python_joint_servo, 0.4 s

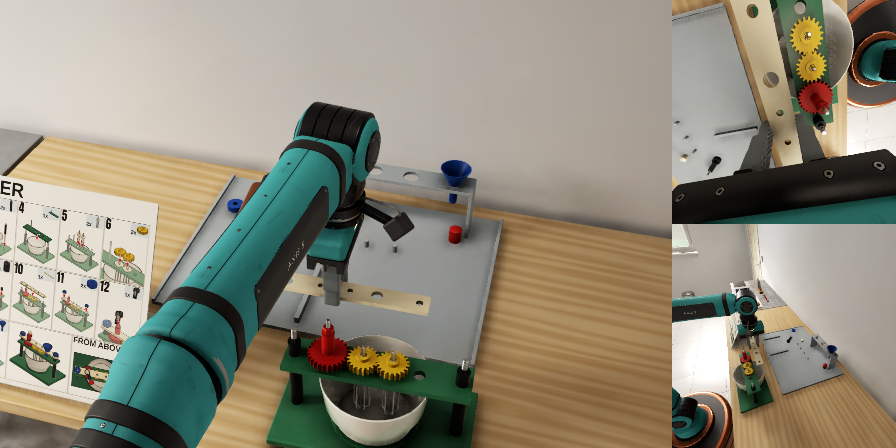R joints 2 -11 101 0 90 -97, 537 -13 1055, 0 1 -100, -100 -9 0, 29. Base. Camera -219 -282 1801, 74 26 -62, 33 -94 0
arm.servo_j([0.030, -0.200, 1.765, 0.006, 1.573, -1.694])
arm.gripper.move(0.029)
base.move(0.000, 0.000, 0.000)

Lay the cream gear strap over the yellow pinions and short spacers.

arm.servo_j([0.197, -0.256, 1.781, -0.002, 1.611, -1.871])
arm.gripper.move(0.000)
